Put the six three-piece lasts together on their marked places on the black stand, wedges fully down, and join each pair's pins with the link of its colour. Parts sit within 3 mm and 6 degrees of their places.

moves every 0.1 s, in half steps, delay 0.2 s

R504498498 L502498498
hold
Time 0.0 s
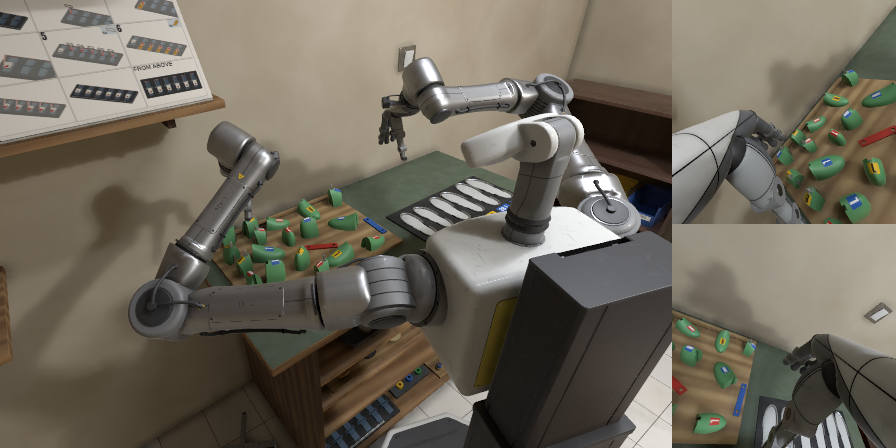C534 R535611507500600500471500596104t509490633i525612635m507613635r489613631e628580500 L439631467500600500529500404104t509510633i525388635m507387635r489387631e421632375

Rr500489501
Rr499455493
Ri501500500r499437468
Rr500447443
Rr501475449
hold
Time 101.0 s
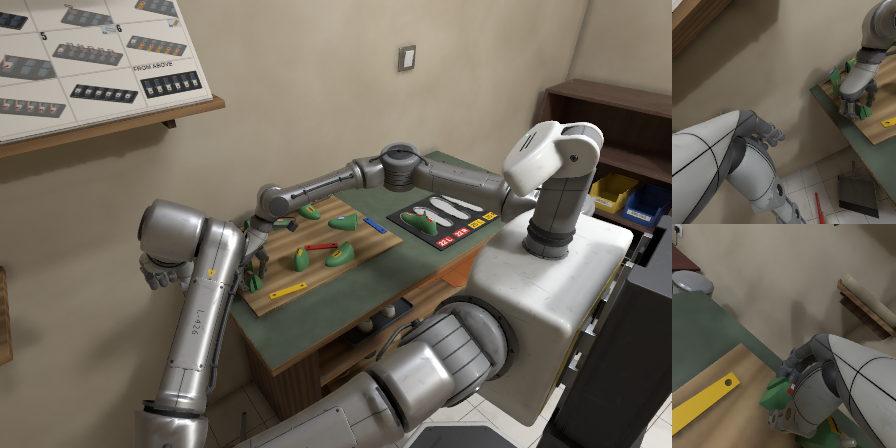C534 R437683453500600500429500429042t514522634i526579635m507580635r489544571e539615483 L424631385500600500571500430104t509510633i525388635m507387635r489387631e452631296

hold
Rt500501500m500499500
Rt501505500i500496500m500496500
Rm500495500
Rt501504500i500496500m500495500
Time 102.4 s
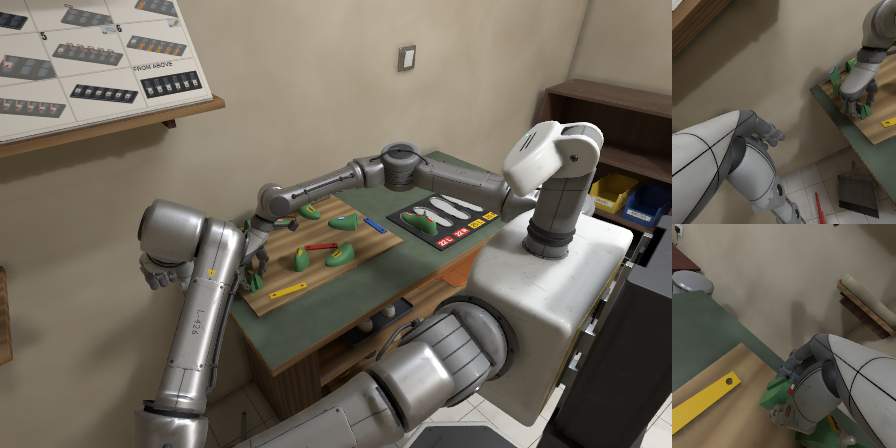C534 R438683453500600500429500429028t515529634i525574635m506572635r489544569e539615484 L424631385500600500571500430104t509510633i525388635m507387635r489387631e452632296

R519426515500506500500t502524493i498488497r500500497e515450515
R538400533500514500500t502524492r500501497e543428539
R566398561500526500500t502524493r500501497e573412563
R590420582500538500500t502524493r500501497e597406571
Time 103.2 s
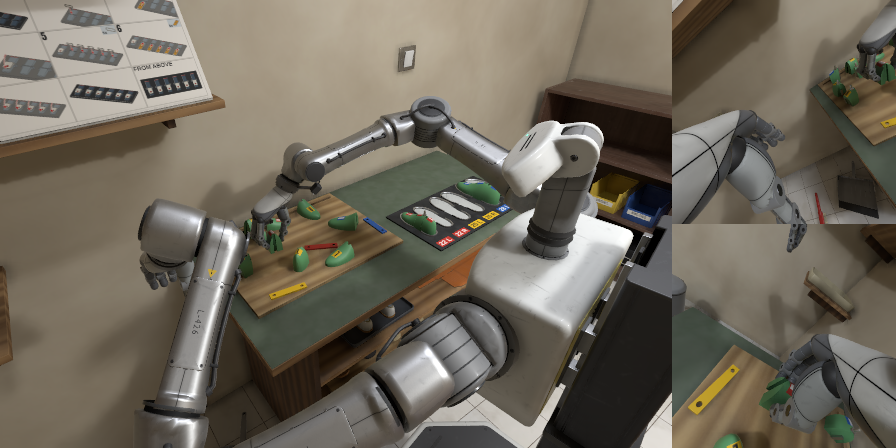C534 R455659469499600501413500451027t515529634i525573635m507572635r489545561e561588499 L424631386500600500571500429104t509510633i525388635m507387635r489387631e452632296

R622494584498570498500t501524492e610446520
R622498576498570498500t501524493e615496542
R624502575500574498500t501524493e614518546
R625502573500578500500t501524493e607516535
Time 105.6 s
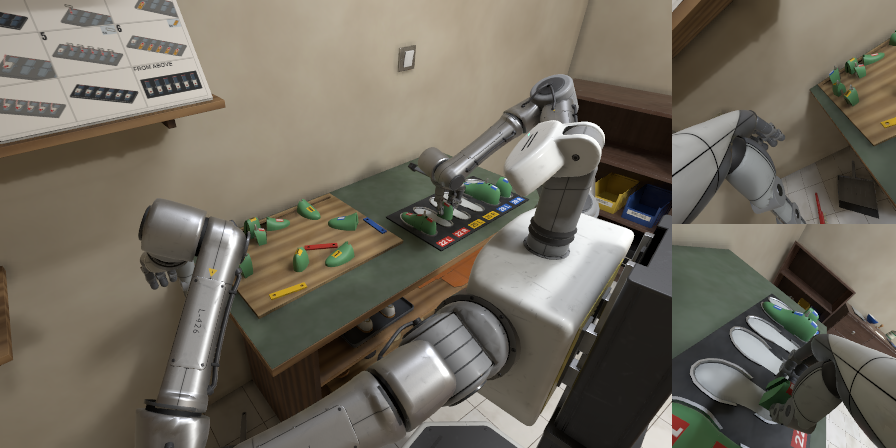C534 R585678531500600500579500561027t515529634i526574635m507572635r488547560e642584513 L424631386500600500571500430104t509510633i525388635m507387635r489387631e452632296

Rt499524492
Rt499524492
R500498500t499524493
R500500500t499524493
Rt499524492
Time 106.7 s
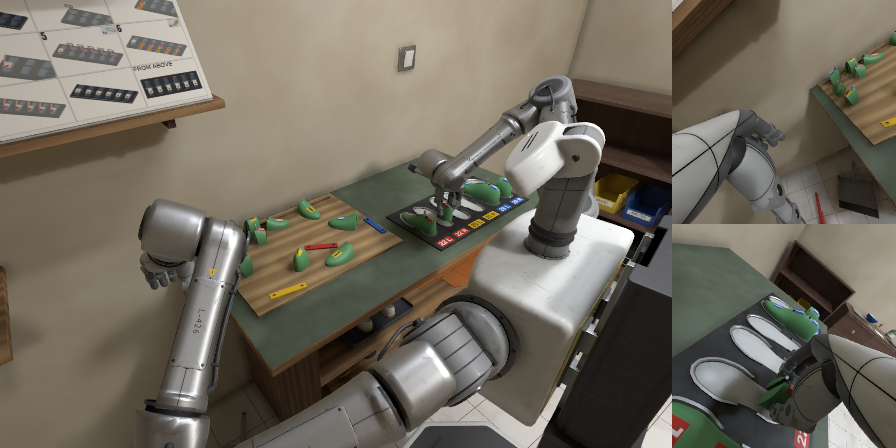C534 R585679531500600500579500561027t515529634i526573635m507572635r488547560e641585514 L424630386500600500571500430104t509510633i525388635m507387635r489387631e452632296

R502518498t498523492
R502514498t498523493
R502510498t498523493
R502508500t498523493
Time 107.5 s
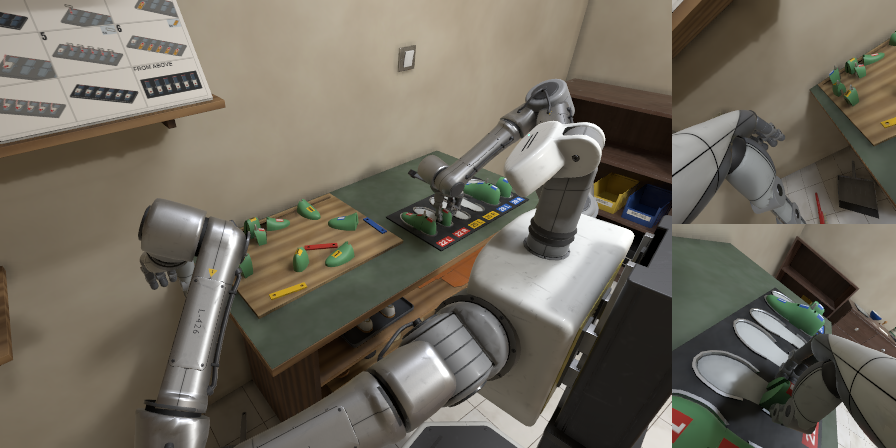C534 R585684531498600500579501561028t515528634i526573635m507572635r488547560e640587515 L424631386500600500571500430104t509510633i525388635m507387635r489387631e452632296

Rt498517495i499492498m500493498
R502500498t499505499i500498500m500498500
Rt500499500i500501500m500501500
hold
R502494500t500499500i500501500
R502472500i500501500m500501500
R502446500t500497500i500503500m500503500
R502420498t499496500i500504500m500505500r500498504
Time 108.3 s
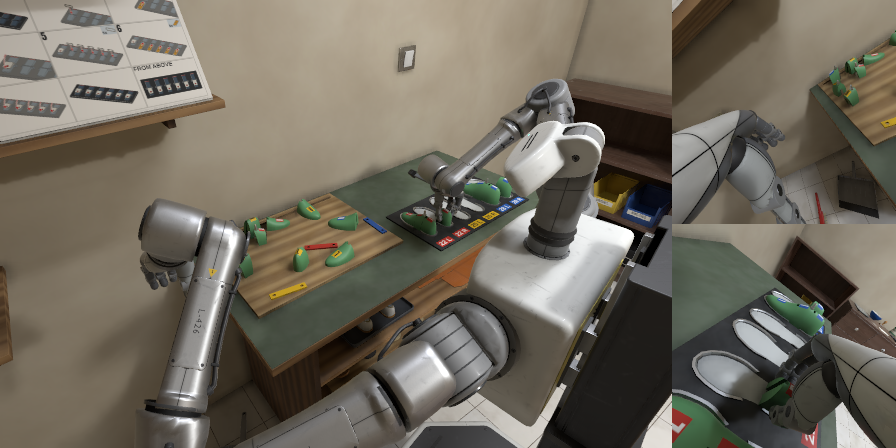C534 R585683531498600500579501561032t515526634i526575635m507573635r488547560e640587515 L424631386500600500571500430104t509510633i525388635m507387635r489387631e452632296

R500408498500500498500r501497507
R500414500m500503500r501497507
R500434500500500496500r500499506e503474488
R502464500r500499504
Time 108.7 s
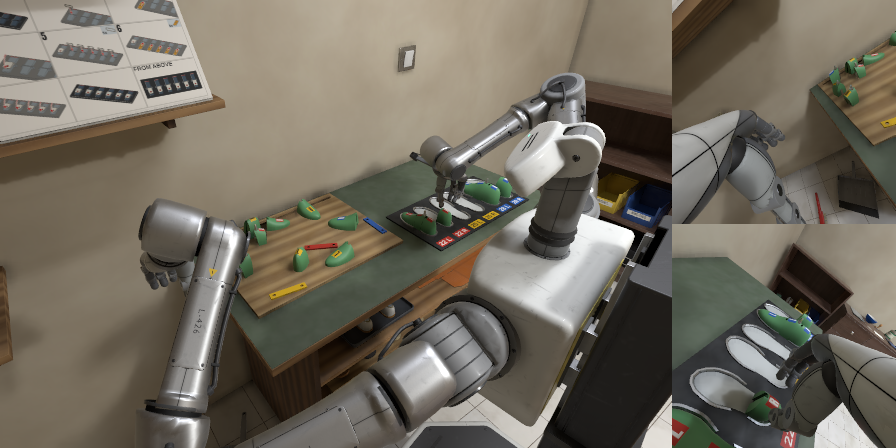C534 R585667531498600500579501561039t514523634i526579635m507578635r489544565e646582511 L424630385500600500571500430104t509510633i525388635m507387635r489387631e452632296

Rr500500503
R502498500
Rr500500501
B501501502
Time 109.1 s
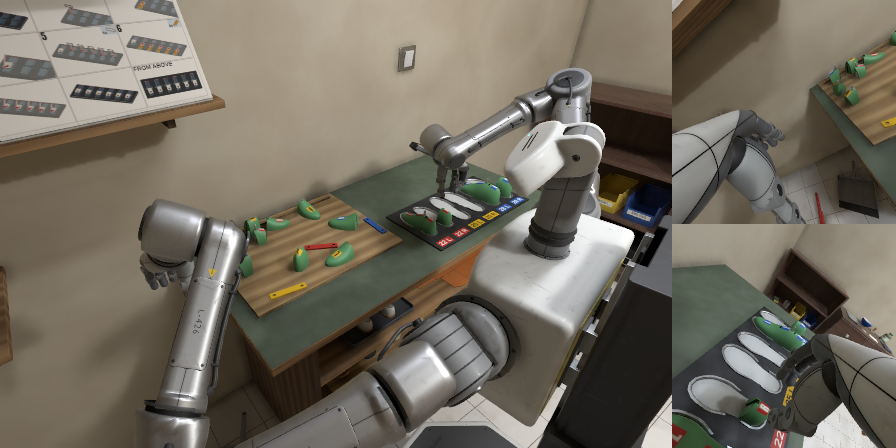C534 R585660531500600500579500561040t514522634i526579635m507579635r489543570e647579509 L424631386500600500571500430104t509510633i525388635m507387635r489387631e452632296

B504509512
B510523529
B516536546
B520544556
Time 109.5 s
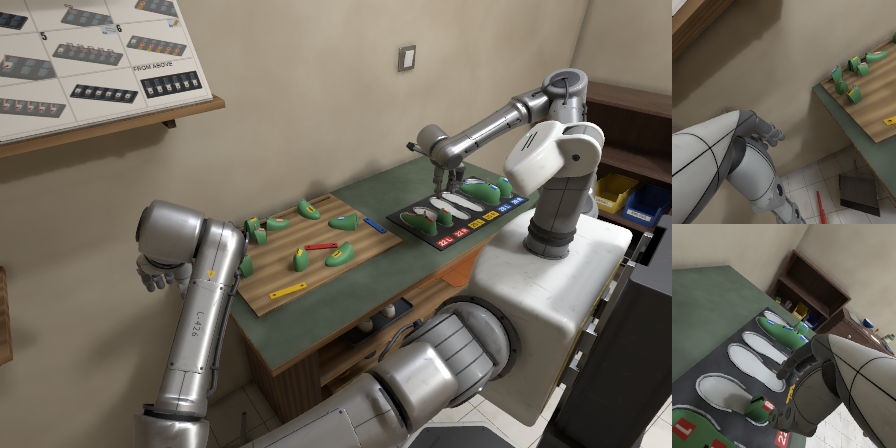C534 R580661531500600500578501563040t514522634i526579635m507579635r489543571e644579510 L423630382500600499573500431104t509510633i525388635m507387635r489387631e451632294

B520544557
B517537548
B511525533
hold
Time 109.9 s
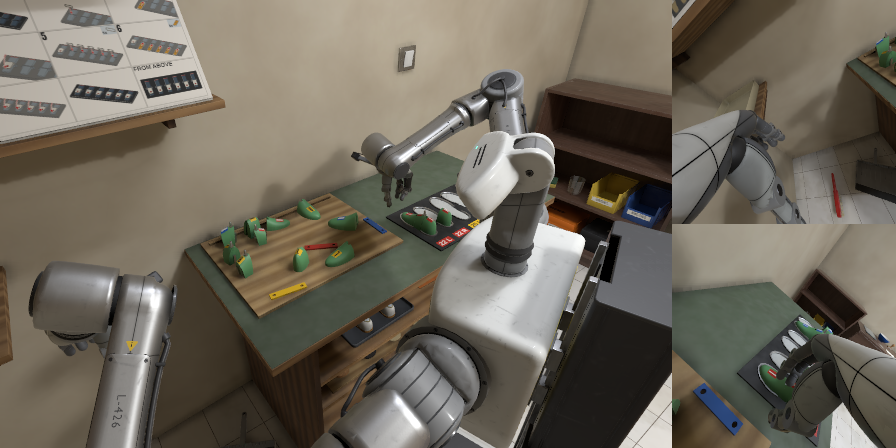C534 R535660518501600500567499574040t514522634i526579635m507579635r489543571e606579509 L403632347501600500582499443104t509510633i525388635m507387635r489387631e447632267

hold
hold
hold
hold
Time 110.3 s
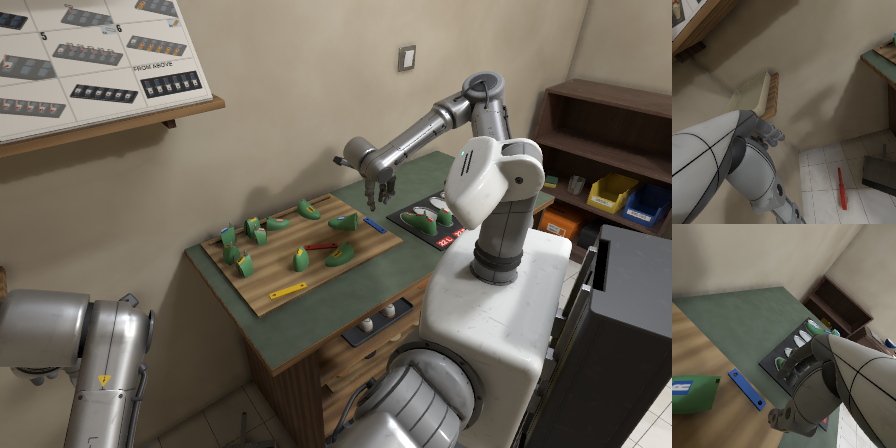C534 R527660515500600500564500577040t514522634i526579635m507579635r489543571e593579507 L402630338500600500584500446104t509510633i525388635m507387635r489387631e447631256

hold
hold
hold
hold
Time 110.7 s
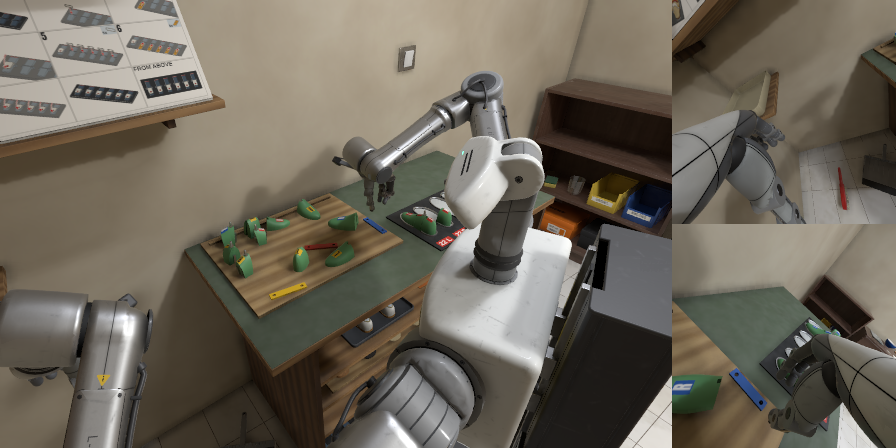C534 R526660515500600500564500577040t514522634i526579635m507579635r489543571e592579507 L401631338500600500584500446104t509510633i525388635m507387635r489387631e447632256

hold
R498486498500498500500t500499500i500501500m500501500
R492474497500492500500t500497500i500502500m500503500
R469476490500476500500
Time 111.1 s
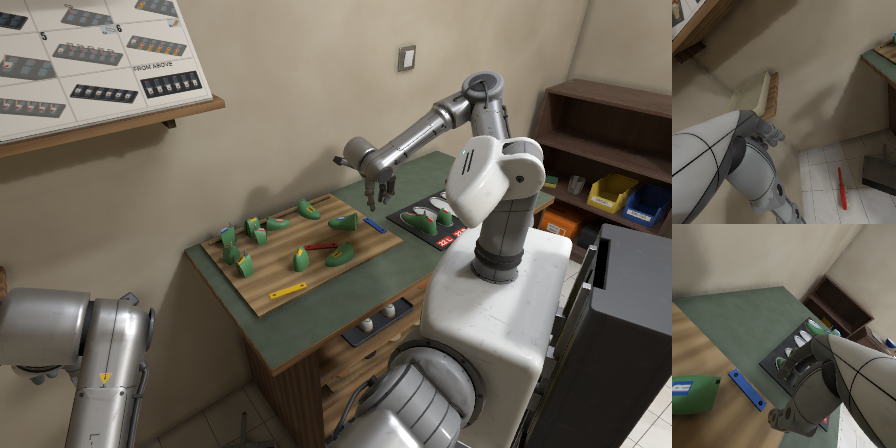C534 R527660515500600500564500577040t514522634i526579635m507579635r489543571e592579507 L401631338500600500584500446104t509510633i525388635m507387635r489387631e447632257

R444486480500456500500
R418494472500436500500
R403496467500422502500e458494501
R401496461500416502500e462496501
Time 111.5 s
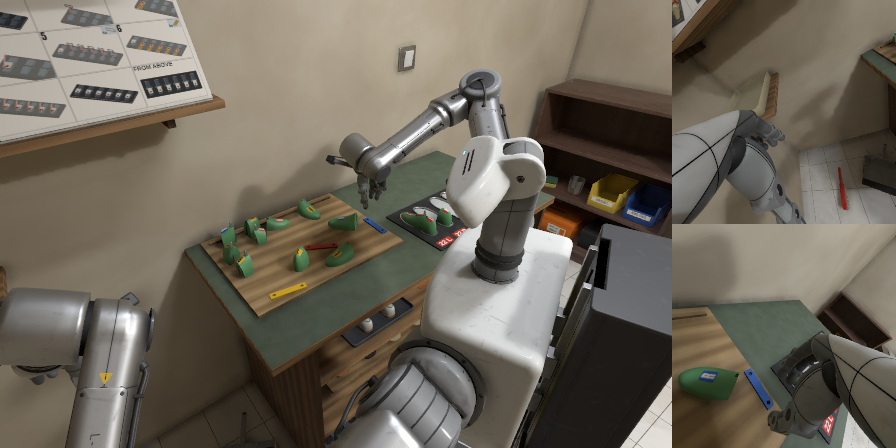C534 R518656512501600500546500589045t514520634i526581635m507582635r489543571e589577507 L401630338500600500584500446104t509510633i525388635m507387635r489387631e447632257

R405496455500414502500e468500500
R408498450498414502500e474506502
R414500446498416504500e478508504
R420502442498416504500e482510505
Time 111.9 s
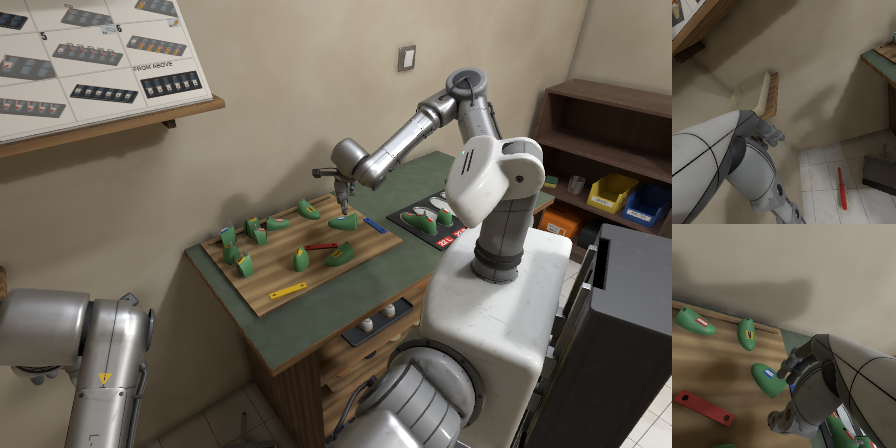C534 R497656504502600500488500599046t514520634i526581635m507582635r489543571e581576507 L401631338500600500584500446104t509510633i525388635m507387635r489387631e447632257

R425504437498414504500e484512505
R431508433498414504500e480516505
R435516430498416502500e472518506
R443530432498422502500e466522506
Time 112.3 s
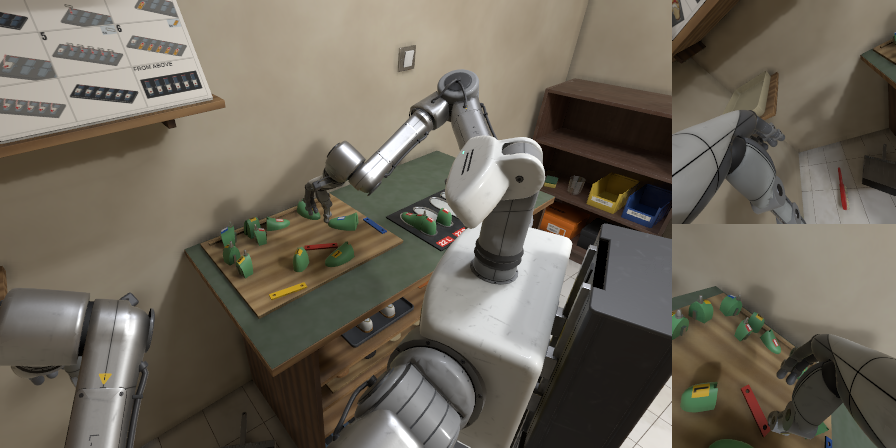C534 R480657492501600501433500574046t514520634i526581635m507582635r489543571e576577507 L401631338500600500584500446104t509510633i525388635m507387635r489387631e447632257

R451542437498430504500e462526507
R469544456496452504500
R486542477496474502500
R497528492498490502500
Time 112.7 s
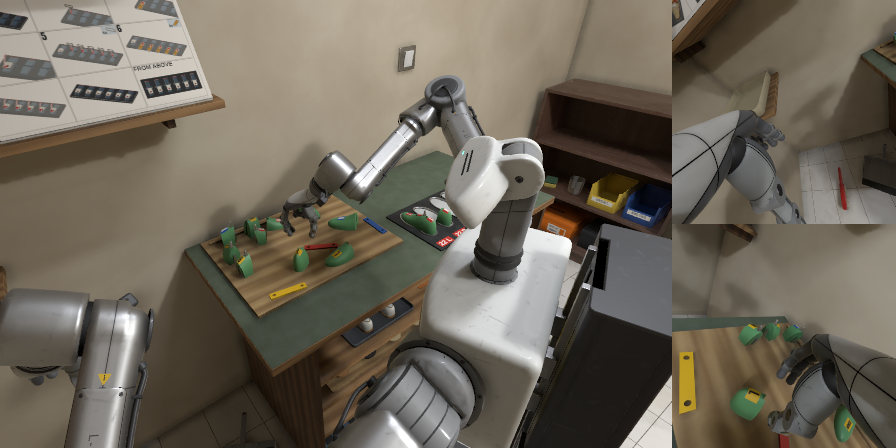C534 R469663478501600501405500531046t514520634i526581635m507582635r489543571e569581508 L401631338500600500584500446104t509510633i525388635m507387635r489387631e447632257

hold
hold
hold
R502524500
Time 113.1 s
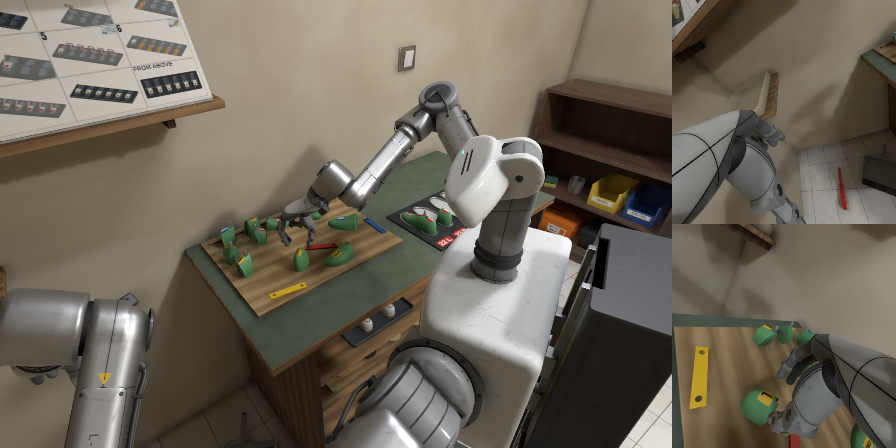C534 R467668477500600500403500524046t514520634i526581635m507582635r489543571e566585509 L401631338500600500584500446104t509510633i525388635m507387635r489387631e447632256

R502548500
R502556500
R504548500
R504538500
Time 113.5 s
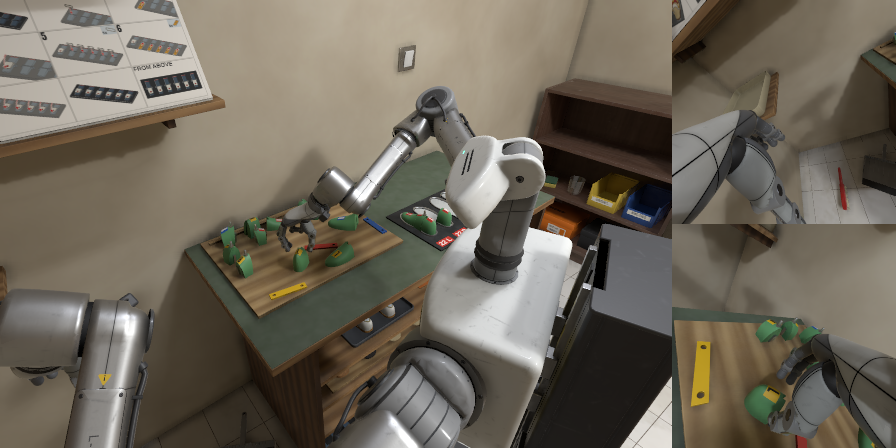C534 R467675477500600500403500524046t514520634i526581635m507582635r489543571e565588510 L401631338500600500584500446104t509510633i525388635m507387635r489387631e447632256

R504528500
R502514500
hold
hold
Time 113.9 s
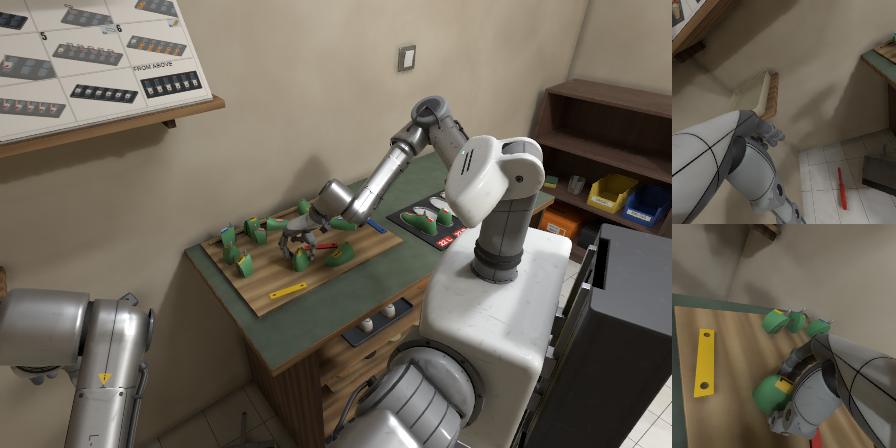C534 R468682476500600500403500524046t514520634i526581635m507582635r489543571e563595512 L401631338500600500584500446104t509510633i525388635m507387635r489387631e447632256

hold
Rt501504500i500496500m500497500
Rt501506500i500495500m500495500
Ri500495500m500495500
Rt501504500i500495500m500495500
Rt501504500i500495500m500495500
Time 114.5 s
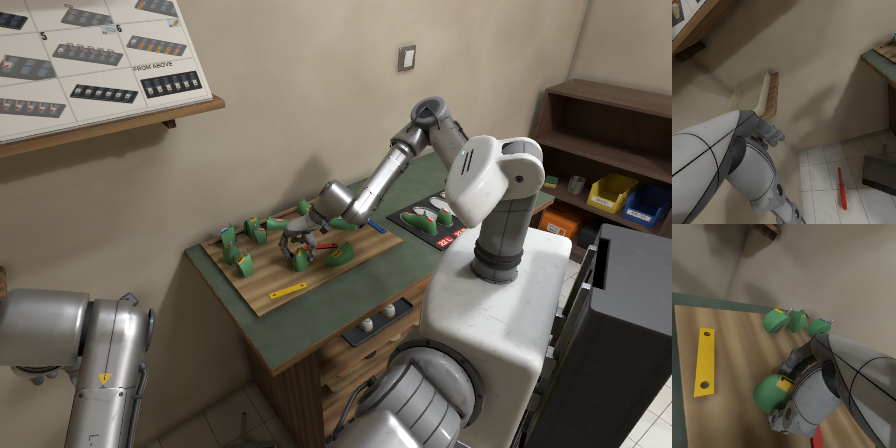C534 R468682476500600500403500524040t514523634i526578636m507580635r489543571e563595512 L401631338500600500584500446104t509510633i525388635m507387635r489387631e447632256

Rt500499500i500494500m500501500
Rt500505499i499498499m500498499
Rt501515496i499494498m500493497r500500498
Rt502526493i498490497m500488496r500500497
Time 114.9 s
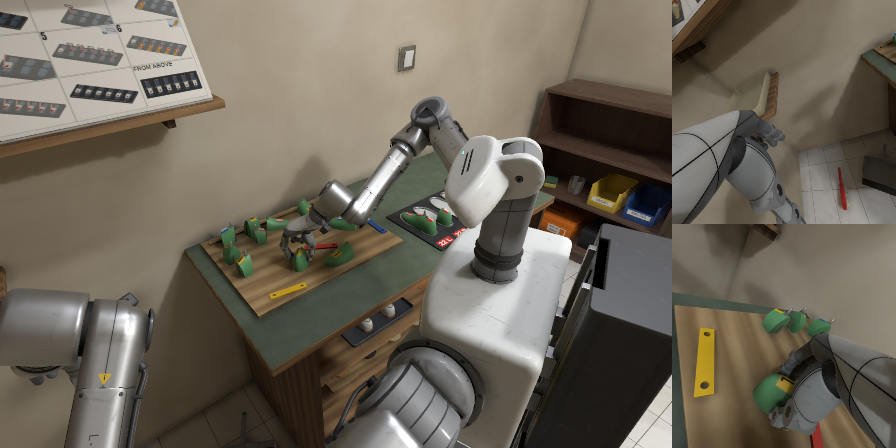C534 R468682476500600500403500524034t514524634i526573636m507576636r489543571e563595512 L401631338500600500584500446104t509510633i525388635m507387635r489387631e447632256

Rt502526493i498488497r500500497
R502488500t502525493i498487497m499488496r500500497
R504468502t502524493r500500497e506474494
R523442510500496500500t502524493r500500497e533456492
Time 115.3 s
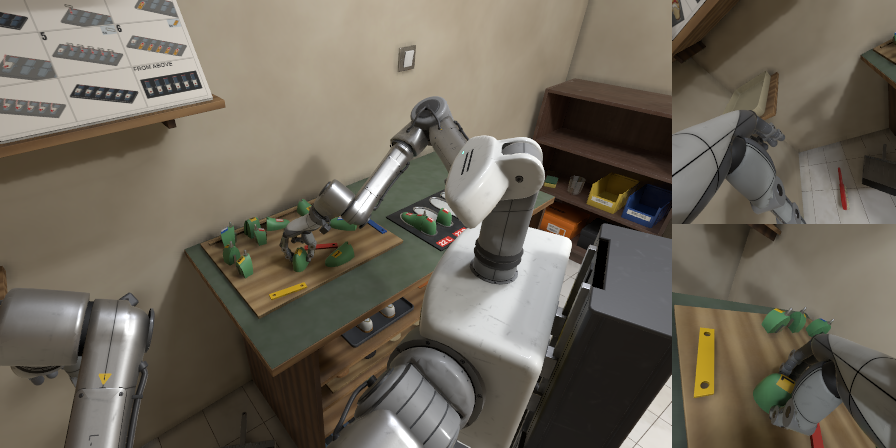C534 R468682476500600500403500524031t515527634i526573635m507575635r489543568e563595512 L401631338500600500584500446104t509510633i525388635m507387635r489387631e447632256

R554422526500490500500t502524493r500501497e582444492
R589420544500484500500t502525492r500501497e626450491
R616438556500478500500t502525492r500501497e653468485
R631460565498476500500t502525492r500501497
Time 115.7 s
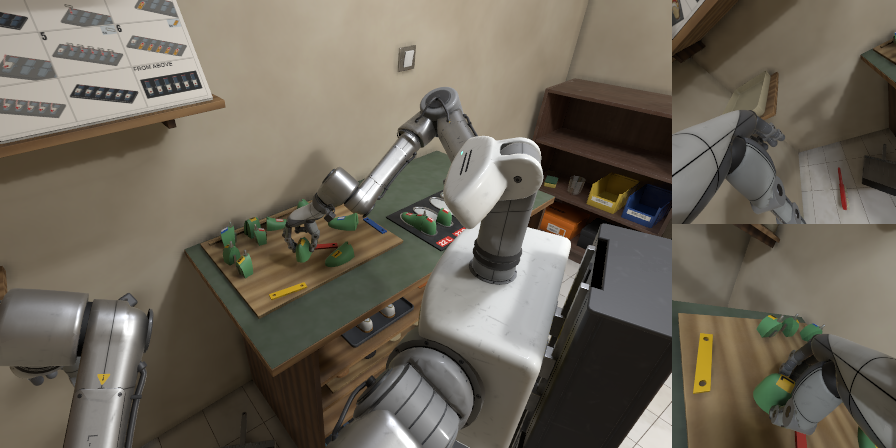C534 R472672479500600500402500521031t515527634i525573636m506575635r489544565e572587511 L400631338500600500584500446104t509510633i525388635m507387635r489387631e447632257

R637476569498474498500t501524493
R637486569500474498500t501524493r500501499
R639492566500474498500t501524493r500502499
R639496566500474498500t501524493
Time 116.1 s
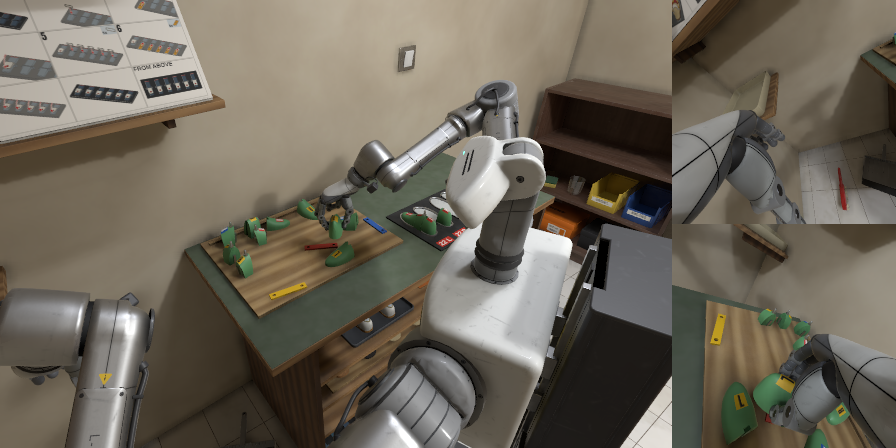C534 R497663492499600500400499505031t515527634i526573636m506575635r489545561e607585506 L401630338500600500584500446104t509510633i525388635m507387635r489387631e447632257

R639498566500472496500t501524493
R637498567500472496500t501524493e593560447
R637498567500474496500t501524493e577564450
R637498567500474498500t501524493
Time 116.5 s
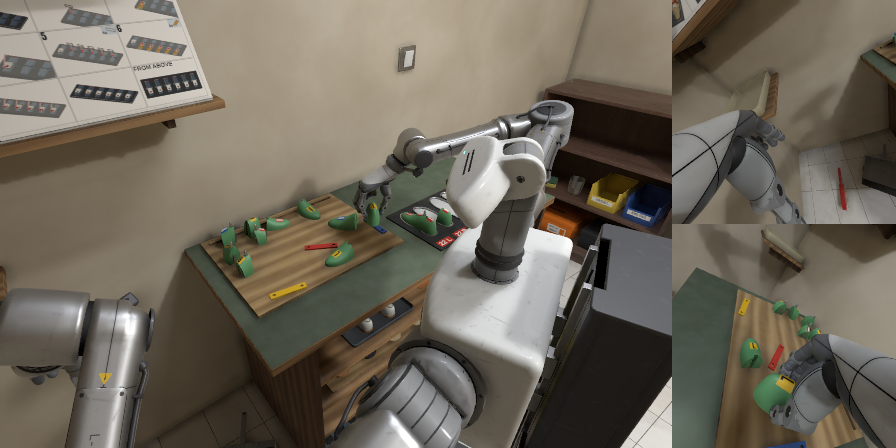C534 R526662506499600500401499486031t515527634i525573636m506575635r489547560e636596495 L401630338500600500584500446104t509510633i525388635m507387635r489387631e447632257

R639500566500472496500t501524493
R639502568500472496500t501524493e530534472
R639506568500472496500t501524493e521524479
R639512568500474496500t501524493e509516491
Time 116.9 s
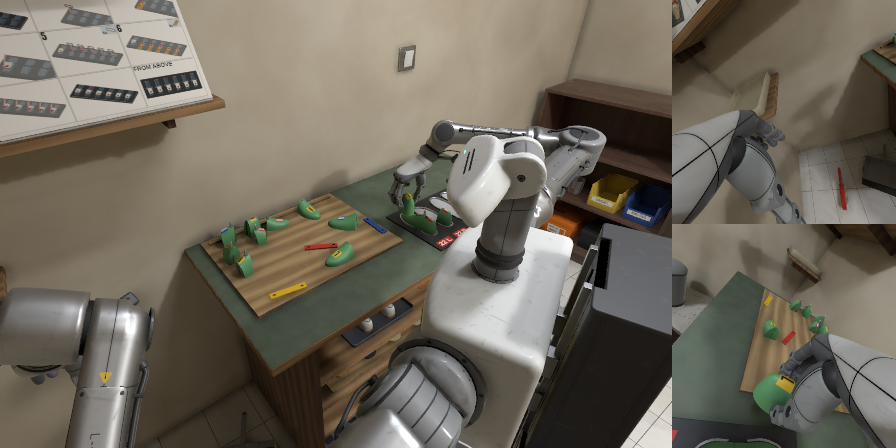C534 R554662519498600500405499467031t515527634i525573636m506575635r489547560e651608484 L401630338500600500584500446104t509510633i525388635m507387635r489387631e447632257

R637520567500474496500t500524493e502504498
R631534563500474496500t500524493i499487496e493502511
R620552558500476496500t500524493e485498519
R591560544500482496500t500524493
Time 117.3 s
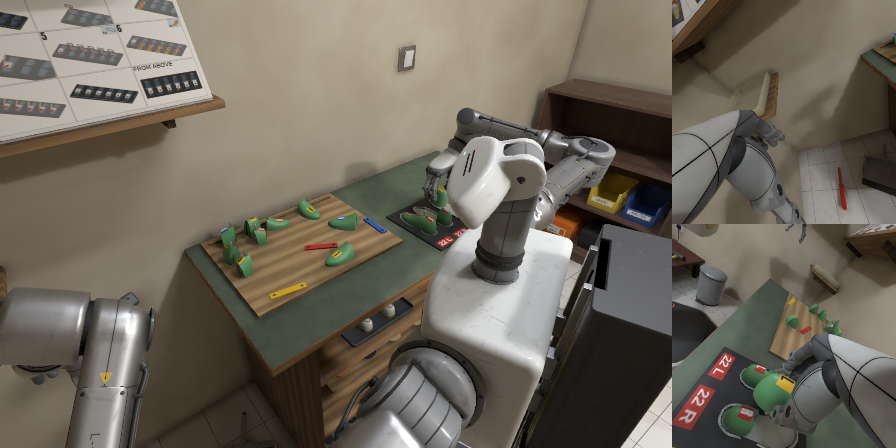C534 R582664533498600500413498450031t515527634i525573636m506575635r489547560e654613480 L401630338500600500584500446104t509510633i525388635m507387635r489387631e447632257

R554556522t500524493
R523536508502496496500t500524493
R508514501t500524493
R504502498t500524493
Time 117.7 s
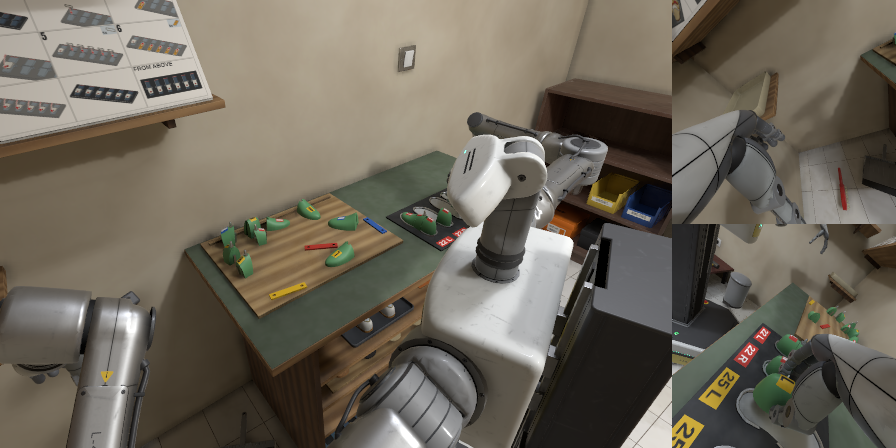C534 R600676542498600499420498440031t515527634i526573635m506575635r489547560e652613483 L401630339500600500584500446104t509510633i525388635m507387635r489387631e447632257

Rt500524493
Rt500524493
Rt500524493
Rt500524493
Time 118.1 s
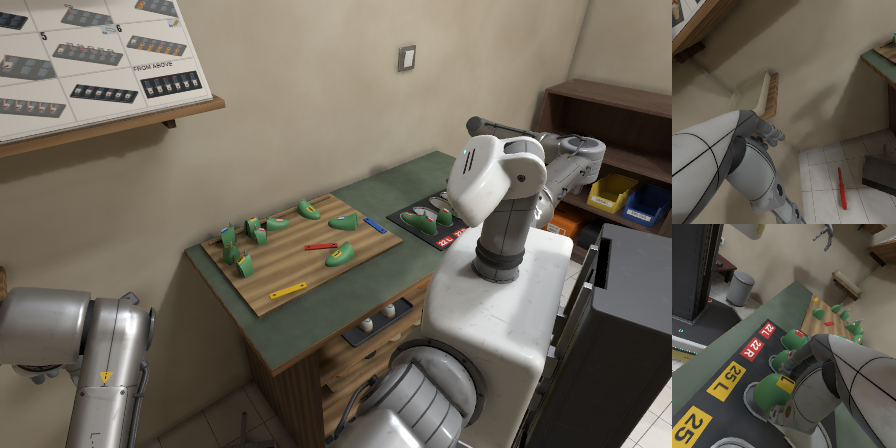C534 R601678543500600499421500439031t515527634i526573635m506575635r489547560e652613483 L401630338500600500584500446104t509510633i525388635m507387635r489387631e447632257

R500496496t500524493
Rt500524493
Rt500524493
Rt500524493
Rt500524493
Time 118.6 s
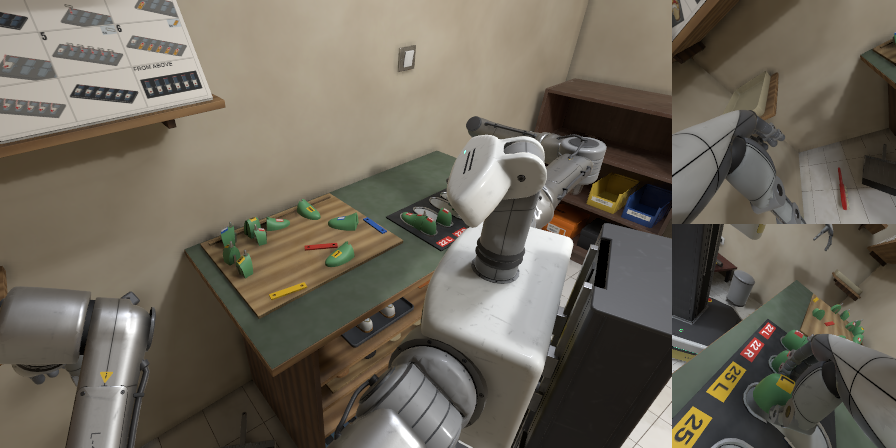C534 R601678542500600500421500439031t515527634i526573635m506575635r489547560e652613483 L401630338500600500584500446104t509510633i525388635m507387635r489387631e447632257

R500500498t500524493
R500508500t500524493
R502518500498500500500t500524493
R502518500t500524493m500489497
R502514498t500524493
R500510498t500524493
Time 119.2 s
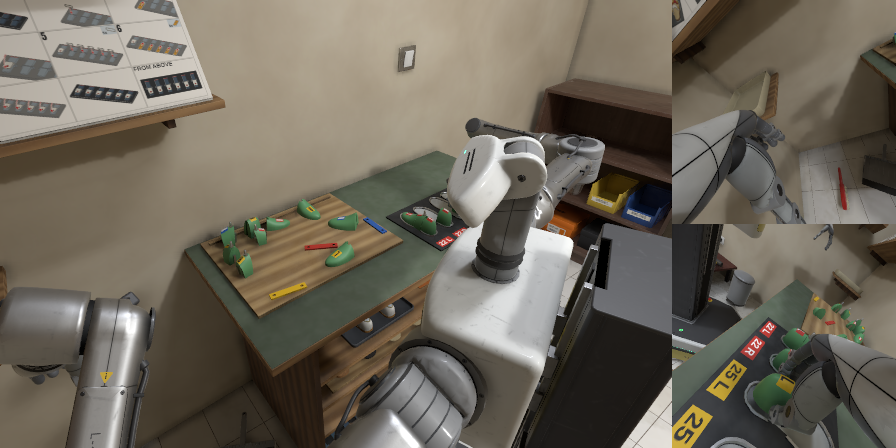C534 R601680543500600499421499439031t515527634i526573635m506575635r489547560e651613484 L401630338500600500584500446104t509510633i525388635m507387635r489387631e447632257

R500506498t499524492
R500502498t499524492
Rt499524492
Rt499524493
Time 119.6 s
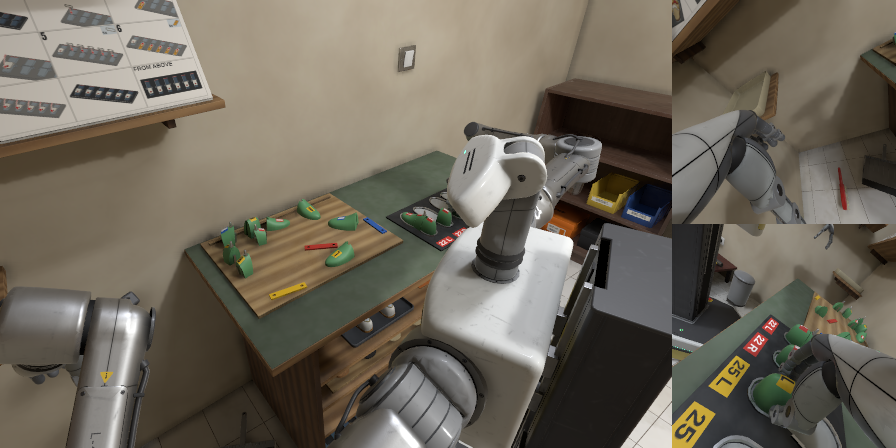C534 R601683543500600498421499439031t515527634i526573635m507575635r489547560e650613485 L401630338500600500584500446104t509510633i525388635m507387635r489387631e447632257

Rt499525493
Rt499519495i498491497m500491497
Rt500506499i499497499m500497499
R500502498t500500499i500501500m500501500
R500500498t500499500
R502496498i500501500m500501500
R502476498t500500501i500501500m500501500
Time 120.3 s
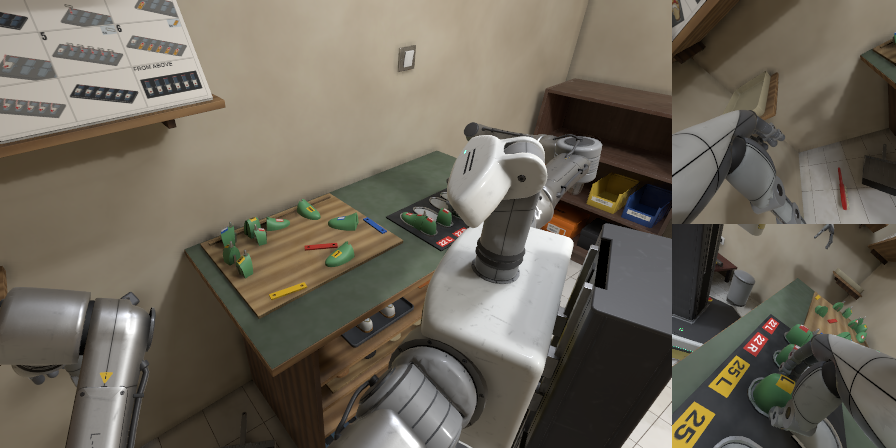C534 R601683543500600499421499439034t514525633i526574635m507576635r489547560e650613485 L401630338500600500584500446104t509510633i525388635m507387635r489387631e447632257

R498454496500498500500t500498500i500503500m500503500
R477428484500488500500t499494500i500508500m500506500r500498503e500492500
R450414469500476500500t499491500i500511500m500509500r500497507e492486507
R414422450500460500500t499492500i500510500m500509500r500497507e477476522
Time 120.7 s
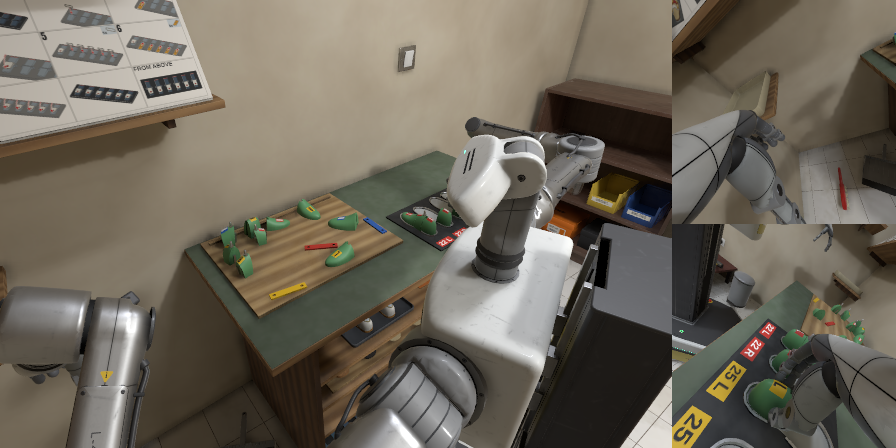C534 R601677542500600499421499438038t514523634i526576635m507578635r489547560e651612484 L401630338500600500584500446104t509510633i525388635m507387635r489387631e447632257

R387440436500446500500r500498507e458458537
R373460427500438500500i499503500e439436548
R368474423498436500500r500500503e420418554
R368484419498436500500e402414557
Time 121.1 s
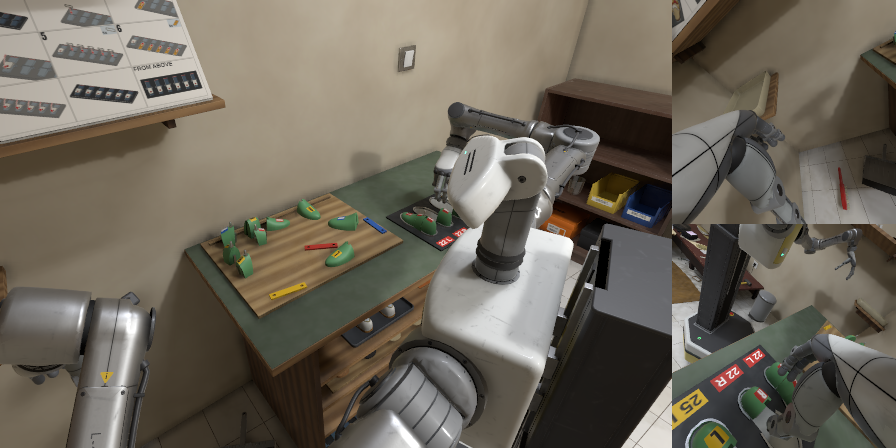C534 R582663532500600500444500417057t513515634i526587635m507588635r489543569e647608487 L401630338500600500584500446104t509510633i525388635m507387635r489387631e447632257

R368492419498436500500r500500501e384422556
R366494421498436502500r500500501e367428553
R366500421498436502500
R366502421498436502500
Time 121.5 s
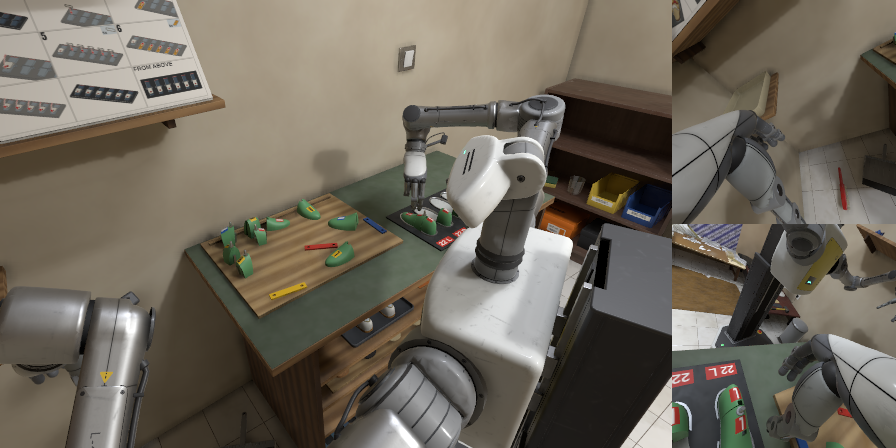C534 R554660516502600500487500401058t513514634i525588635m507588635r489543571e628592499 L401630338500600500584500446104t509510633i525388635m507387635r489387631e447632257

R366504421500436502500
R368510421498436504500e323464515
R370516423498438504500e322476501
R381524428498444502500e331492490
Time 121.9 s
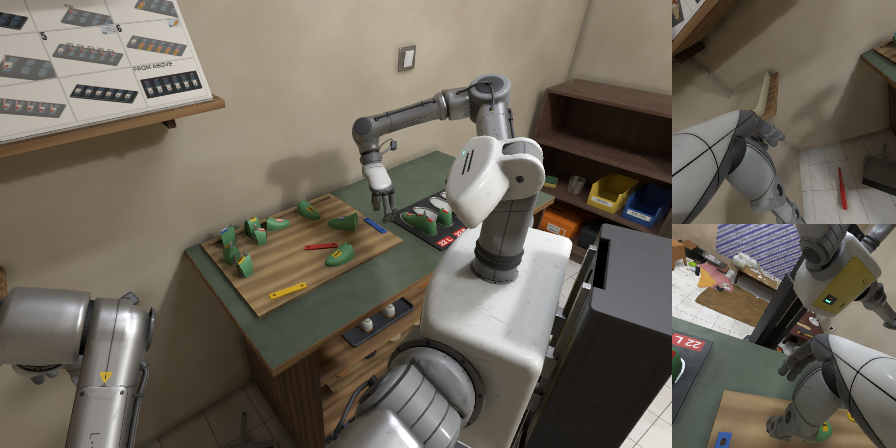C534 R526661500502600501532500405058t513514634i525588635m507588635r489543571e596580507 L401630338500600500584500446104t509510633i525388635m507387635r489387631e447632257

R397534437500450502500e350508482
R431538457500466502500
R464536476500482504500
R489522493498492504500
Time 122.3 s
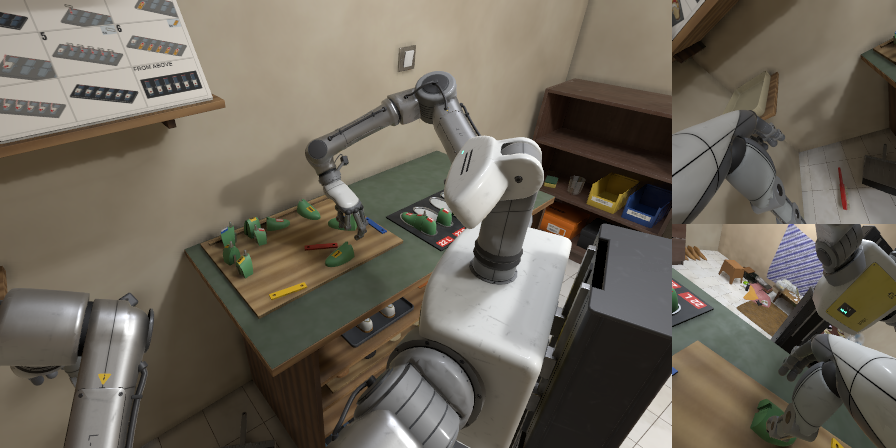C534 R503667487501600500566499425058t513514634i525588635m507588635r489543571e562578505 L401631338500600500584500446104t509510633i525388635m507387635r489387631e447632257

hold
R500500500500500502500
hold
hold
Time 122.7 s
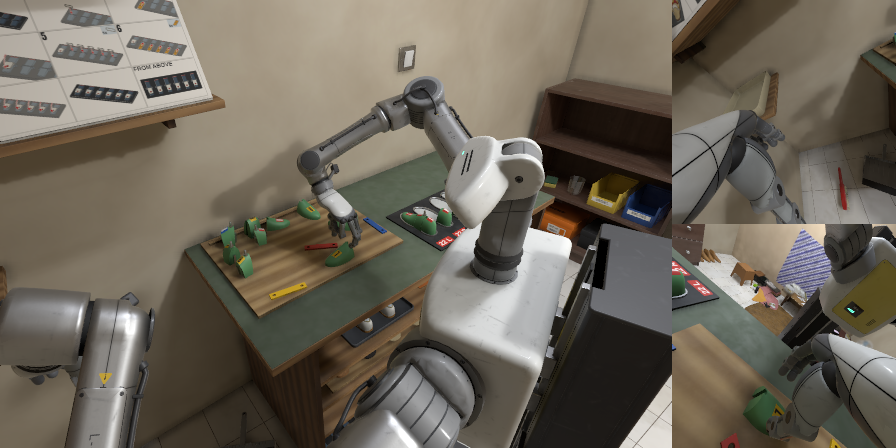C534 R500671485500600500570500428058t513514634i525588635m507588635r489543571e555580505 L401630338500600500584500446104t509510633i525388635m507387635r489387631e447632256

hold
hold
R504498502
R506498504
hold
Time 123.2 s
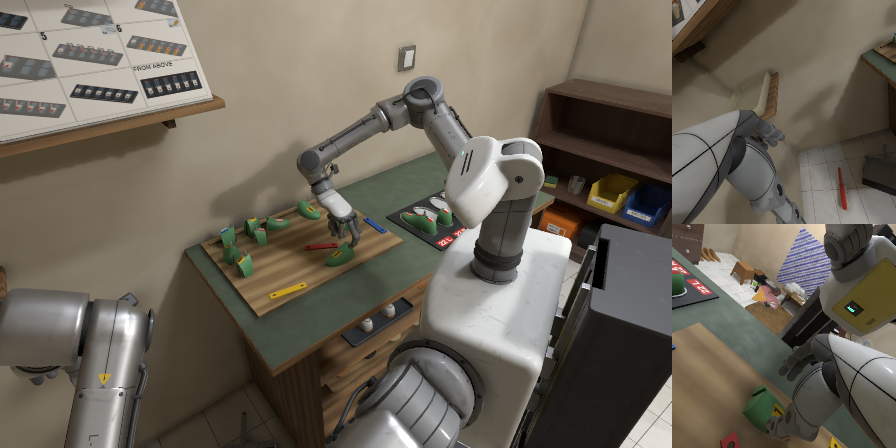C534 R500671485500600500569500428058t513514634i525588635m507588635r489543571e555580505 L401631338500600500584500446104t509510633i525388635m507387635r489387631e447632256

hold
R502500500
hold
R502512500
R502534500
